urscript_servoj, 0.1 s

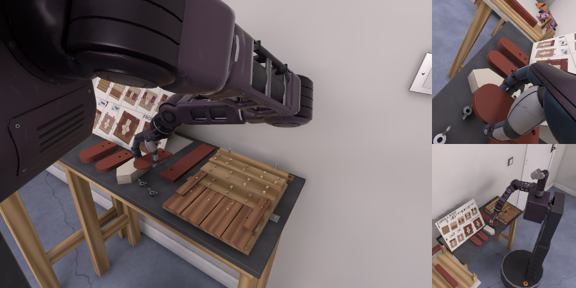R joints 61 41 -97 113 50 -39 18, 388 -6 77, -5 3 -100, 42 91 0, 51, tips 13 7 104, 20 70 105, 5 70 105, -8 35 48, -18 34 43. Torso joints 767. Base. Camera -153 -272 475, 86 11 -50, 16 -98 6
servoj([1.0582, 0.7074, -1.6881, 1.9711, 0.8795, -0.6874, 0.3150])
rq_move(95)
set_thumb([0.013, 0.007, 0.104])
set_index([0.020, 0.070, 0.105])
set_middle([0.005, 0.070, 0.105])
set_ring([-0.008, 0.035, 0.048])
set_little([-0.018, 0.034, 0.043])
set_torso([0.767])
set_base([0.000, 0.000, 0.0000])

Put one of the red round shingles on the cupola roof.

servoj([1.1208, 0.8629, -1.7827, 2.0113, 1.0374, -0.5730, 0.1535])
rq_move(142)
set_thumb([0.013, 0.019, 0.103])
set_index([0.020, 0.062, 0.104])
set_middle([0.005, 0.065, 0.104])
set_ring([-0.008, 0.035, 0.047])
set_little([-0.018, 0.035, 0.043])
set_base([0.000, 0.000, 0.0001])
